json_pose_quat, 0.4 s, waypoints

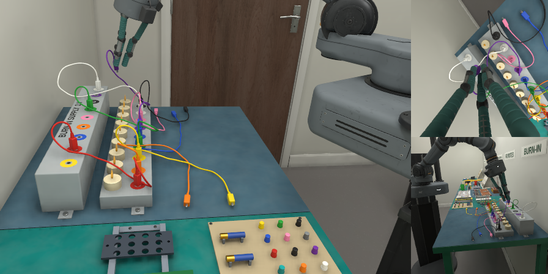R 663 342 186, 31 19 -93, -35 -89 -29, 14. Base. Camera -219 686 415, 72 -54 -44, -57 -82 6
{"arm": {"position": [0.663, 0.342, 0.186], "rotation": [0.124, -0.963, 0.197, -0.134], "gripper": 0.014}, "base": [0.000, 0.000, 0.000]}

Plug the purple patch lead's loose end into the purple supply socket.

{"arm": {"position": [0.684, 0.396, 0.140], "rotation": [0.204, -0.928, 0.302, -0.071], "gripper": 0.000}}
